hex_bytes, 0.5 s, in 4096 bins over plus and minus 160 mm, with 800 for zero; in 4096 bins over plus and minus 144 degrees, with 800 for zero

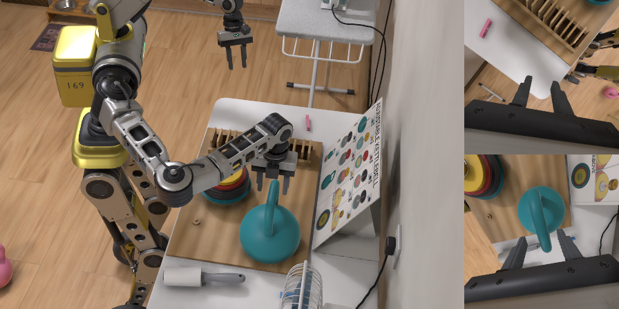R 111 1222 1154, 0 100 0, 98 0 -20, 56. L 22 1262 1764, 10 93 -36, -97 0 -26, 36. Base. Camera 2204, 0 69 72, 100 0 0

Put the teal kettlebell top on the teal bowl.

8518089857FB8057FF7E6800800800800800800ACB800800800
